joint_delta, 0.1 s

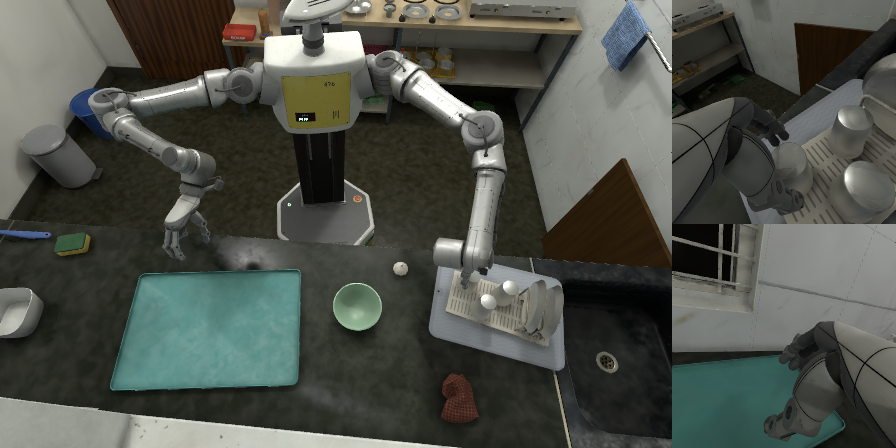R joints 37 89 -29 129 -141 77 -74, 581 -390 223, 49 11 -87, 67 -68 29, 72, tips 11 7 134, 26 94 135, 6 95 136, -11 43 71. L joints 87 53 -103 61 -94 93 -6, 690 426 89, 33 22 -92, 78 -61 13, 70, tips 12 -8 134, 25 -93 135, 7 -94 135, -11 -44 71. Torso joints 701. Base. Camera 1092 -23 1137, -51 4 -86, 9 100 -1

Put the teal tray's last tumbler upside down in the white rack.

Rt500500500i499501500m500500500r500500500 L528521504529506527502500t500500500i500500500m500500500r500500500 B500500500
